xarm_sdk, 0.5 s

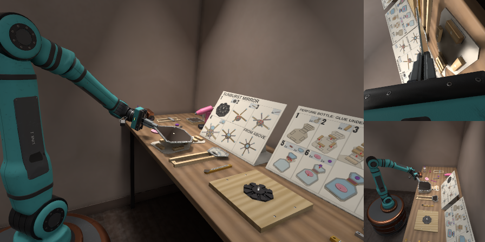R 565 57 101, 51 -82 -27, -15 23 -96, 3. Base. Camera 68 -783 408, 60 76 -27, 79 -61 6
arm.set_servo_cartesian([565.1, 57.2, 100.5, -105.9, -0.4, -148.1])
arm.set_gripper_position(20)
base.move(0.0, 0.0, 0.0)

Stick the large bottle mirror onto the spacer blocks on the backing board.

arm.set_servo_cartesian([567.6, 77.0, 96.3, -105.8, 0.0, -146.9])
arm.set_gripper_position(0)
base.move(0.0, 0.1, 0.0)
